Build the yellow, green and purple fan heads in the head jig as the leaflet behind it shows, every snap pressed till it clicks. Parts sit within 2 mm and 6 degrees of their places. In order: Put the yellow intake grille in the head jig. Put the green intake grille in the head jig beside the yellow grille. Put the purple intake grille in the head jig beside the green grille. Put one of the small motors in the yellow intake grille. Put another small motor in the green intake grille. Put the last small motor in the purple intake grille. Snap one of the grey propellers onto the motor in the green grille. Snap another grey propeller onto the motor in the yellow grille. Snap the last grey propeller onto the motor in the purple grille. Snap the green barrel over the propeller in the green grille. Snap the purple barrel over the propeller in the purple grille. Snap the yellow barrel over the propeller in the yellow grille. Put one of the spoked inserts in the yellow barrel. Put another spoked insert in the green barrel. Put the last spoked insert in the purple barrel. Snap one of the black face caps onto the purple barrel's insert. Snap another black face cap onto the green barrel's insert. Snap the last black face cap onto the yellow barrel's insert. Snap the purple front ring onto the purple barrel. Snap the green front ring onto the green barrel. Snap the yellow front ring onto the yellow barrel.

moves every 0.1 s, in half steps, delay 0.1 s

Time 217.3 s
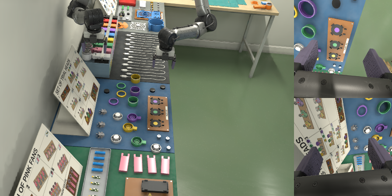C539 R452708595500600500600500500094e419691665 L542735611500600500600500499094e601694668

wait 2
R503506505
R504512514499498499500
R507522525500496497500e507518528
R509528532500496497500e515526537
R514534542500496497500e517530547
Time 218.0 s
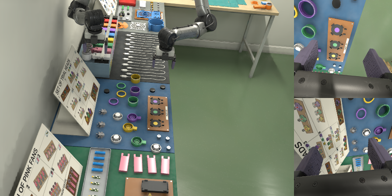C539 R453712599501600500600499501094e420692668 L542735611500600500600500499094e601694668

R514540550498494496500e516532560
R514542560498494496500e517532571
R513544570498494496500e519532581
R510544576498496496500e522532589
R507542583500496497500e523528598
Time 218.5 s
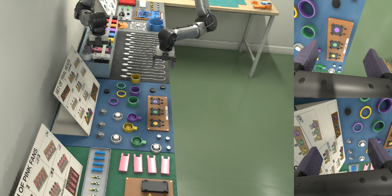C539 R456723614505600498600495506094e425701685 L542735611500600500600500499094e601693668

R504538589499498499500e525522605
R501534592499498499500e525514610
R497530597e527506615
R492524597500500503500e527498615
R486518597499502504500e528492613
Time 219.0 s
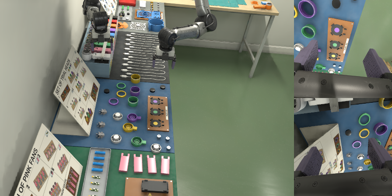C539 R456732639507600497599494508094e431706714 L542735611500600500600500499094e601693668

R483512595500502506500e525484610
R482506593502500507500e525478605
R478500588501500508500e523472598
R478496582501502508500e522470589
R478492574503502508500e520468577
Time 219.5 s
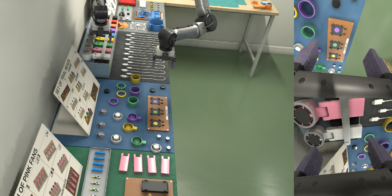C539 R451733666500600497600500507094e439699747 L542735611500600500600500499094e601694668

R478490564503502508500e517468566
R482490554503500508500e515470556
R484490545502500507500e513474543
R489492533500500506500e511480533
R493494520e506488521
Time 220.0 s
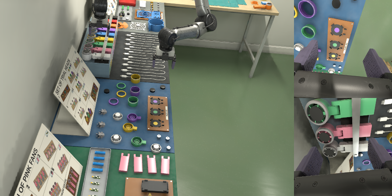C539 R446731679494600499600506506094e442693760 L542735611500600500600500499094e601693668

R496498510501500501500e503494508
Re501498501
R500500500
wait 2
B501500498
B505500491
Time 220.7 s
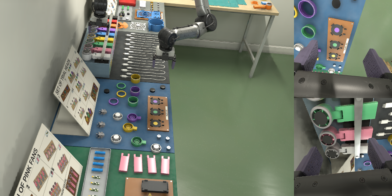C539 R446730681493600500600507507094e443691763 L542735611500600500600500499094e601694668

B510500481
B516500471
B522501461
B527502451
B532502443
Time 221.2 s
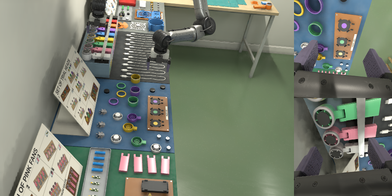C539 R443730681493600500600507498094e447691762 L533735602500600500600500491094e596694654

B536504436
B540507430
B542510425
B543512422
B544515421
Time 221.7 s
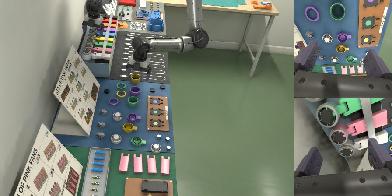C539 R437730678493600502596507474094e461691756 L506735580500600500594500467094e579694615

B543518420
B542520421
B539521424
B535523428
B530523433
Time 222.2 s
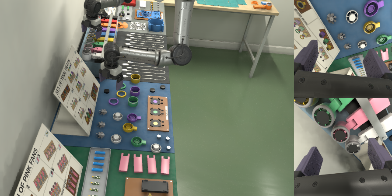C539 R436730675494600504584507447094e482691743 L473735561500600500581500441094e553694573

B526521440
B522519448
B517516456
B512513466
B508510476
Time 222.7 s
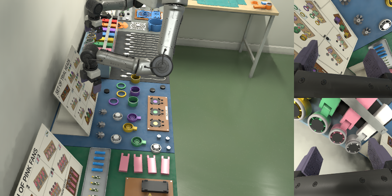C539 R439730674495600505571507430094e499691730 L451735554500600500566500425094e532694549

B505505487
hold
hold
hold
hold
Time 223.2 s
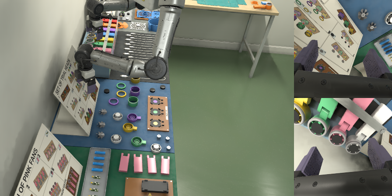C539 R440730674495600506568507427094e502691727 L446735554500600500562500422094e528694545

hold
hold
hold
L518510495500508500500
L541522490500516500470
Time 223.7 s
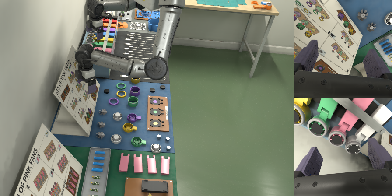C539 R441730674495600506568507427094e502691727 L447735554500600500563500422094e528694545

L566538486500522500500
L580548482500526500500
L588552482500528500500
L591552479500528500500
L591550479500526500500
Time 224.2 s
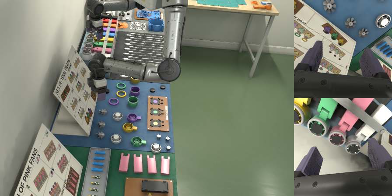C539 R441730674495600506568507427094e502691727 L464745550500600500545500411073e545692540

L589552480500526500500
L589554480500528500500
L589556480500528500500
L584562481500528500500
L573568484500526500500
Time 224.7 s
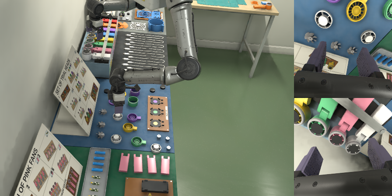C539 R441730674495600505568507427094e502691727 L488759545500600500521500402064e565685537

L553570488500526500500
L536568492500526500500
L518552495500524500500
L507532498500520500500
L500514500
